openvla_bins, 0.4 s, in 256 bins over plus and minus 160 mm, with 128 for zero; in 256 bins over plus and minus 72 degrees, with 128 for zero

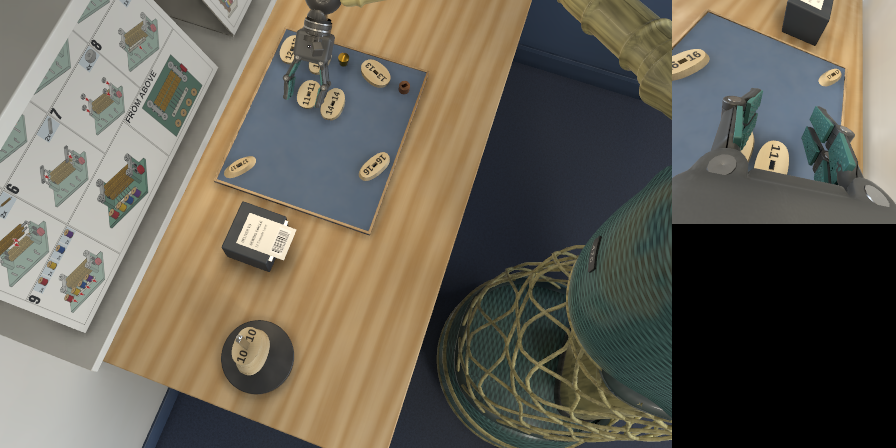R -74 -305 1443, -21 87 45, -96 -27 8, 64. Base. Camera 1369, 0 -32 -95

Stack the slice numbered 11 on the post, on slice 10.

135 85 156 127 128 127 146 128 128 128
